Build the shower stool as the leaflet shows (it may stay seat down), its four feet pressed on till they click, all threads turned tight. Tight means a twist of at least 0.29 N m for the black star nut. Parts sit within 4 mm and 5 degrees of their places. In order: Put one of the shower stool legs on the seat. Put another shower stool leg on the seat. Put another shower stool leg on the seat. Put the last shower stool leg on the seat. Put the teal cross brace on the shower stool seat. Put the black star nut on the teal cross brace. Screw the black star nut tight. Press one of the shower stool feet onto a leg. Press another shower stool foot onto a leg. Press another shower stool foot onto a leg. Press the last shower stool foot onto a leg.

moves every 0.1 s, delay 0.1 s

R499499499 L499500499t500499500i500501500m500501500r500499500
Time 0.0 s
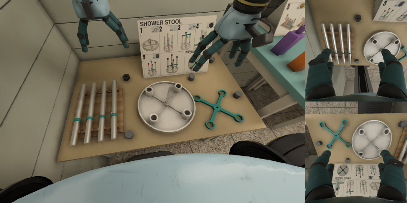C560 R550562319500600500401500485112t519434631i519566631m481566631r481434631e613521277 L464560338500600500599500516112t519566631i519434631m481434631r481566631e415518280

L505499500t500488500i500512500m500512500r500488500
L513499501
R500500499 L525499502t500489500i500511500m500511500r500489500
L537500504t500489500i500511500m500511500r500489500
L542500505t500489500i500511500m500511500r500489500
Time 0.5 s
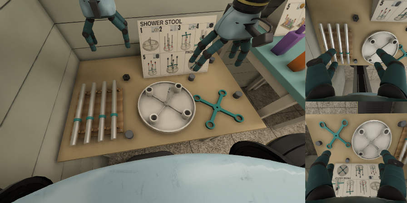C560 R550562319500600500401500485112t519434631i519566631m481566631r481434631e613521277 L471559339500600500599500516087t519551631i519448631m481448631r481552631e421518283

L542500505t500489500i500511500m500511500r500489500
L534500504t500489500i500511500m500511500r500489500
L525500502t500489500i500511500m500511500r500489500
L515500501t500489500i500511500m500511500r500489500
Lt500489500i500511500m500511500r500489500
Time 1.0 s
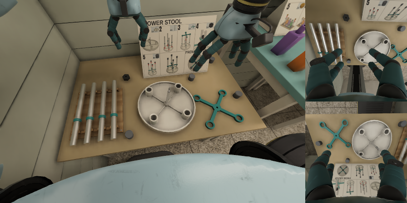C560 R550562319500600500401500485112t519434631i519566631m481566631r481434631e613521277 L485560341500600499599501515054t519534631i519464632m481464632r481536632e433519287

Lt500495500i500510500m500510500r500490500
Lt500496500i500505500m500505500r500495500
Lt500497499i500503499m500503499r500497499
Lt500492498i500509498m500509498r500491498
Lt500499500i500502500m500502500r500498500
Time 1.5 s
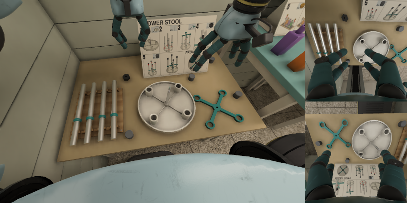C560 R550562319500600500401500485112t519434631i519566631m481566631r481434631e613521277 L486560341500600500599500515035t519525631i519474631m481474631r481526631e433519287

hold
L498498498
hold
Li500499500
hold
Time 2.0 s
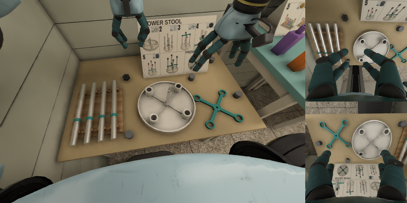C560 R550562319500600500401500485112t519434631i519566631m481566631r481434631e613521277 L485559341500600500599500515035t519526631i519474631m481474631r481526631e433518287

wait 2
R499496498e499496501 L499497499e501496500
R499491498e499491501 L499491498e501491500
R499484499e499485501 L499484498e501484500
R499478499e499479501 L499478498e501480500
R499472499e499475501 L499473499e502476500
